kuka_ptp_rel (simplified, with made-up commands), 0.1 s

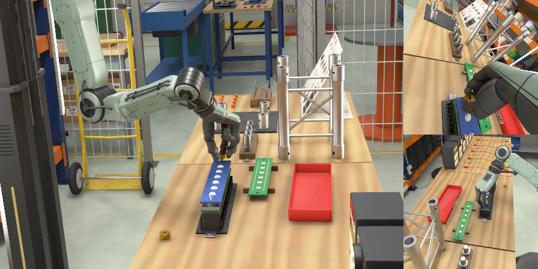R joints 30 4 107 37 -100 -69, 496 -93 110, 0 0 -100, 65 76 0, 17, tips 21 38 149, 32 74 150, 7 74 149, -13 52 67. Torso joints 741. Camera 617 -1909 736, -9 95 -30, 100 8 -6

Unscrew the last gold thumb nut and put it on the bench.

PTP_REL {A1 0.46, A2 -0.02, A3 0.96, A4 0.19, A5 -0.80, A6 0.92}
GRIP(2.3)
